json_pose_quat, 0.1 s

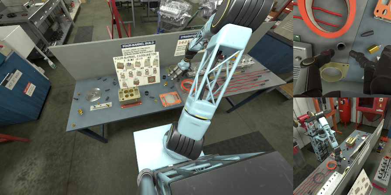R 652 -304 906, -1 4 -100, -18 98 4, 45, tips 0 -35 176, 30 123 159, 0 33 178, -30 123 159. Base. Camera 9 188 1615, 54 -12 -83, -22 -98 0
{"arm": {"position": [0.652, -0.304, 0.906], "rotation": [0.001, 0.089, -0.996, -0.022], "gripper": 0.045, "thumb": [0.000, -0.035, 0.176], "index": [0.030, 0.123, 0.159], "middle": [0.000, 0.033, 0.178], "ring": [-0.030, 0.123, 0.159]}, "base": [0.000, 0.000, 0.000]}

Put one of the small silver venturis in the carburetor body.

{"arm": {"position": [0.651, -0.307, 0.879], "index": [0.030, 0.125, 0.157], "middle": [0.000, 0.032, 0.178], "ring": [-0.030, 0.125, 0.157]}}
